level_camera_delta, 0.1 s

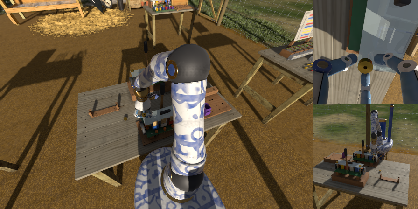R -78 625 438, 0 100 -1, 4 -1 -100, 34, tips 0 -25 147, 22 13 147, -22 12 146. Base. Camera 784, 0 77 64, 100 0 0

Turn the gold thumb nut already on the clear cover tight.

R501500500500447500491t500505500i495497500m504498500 B500500500
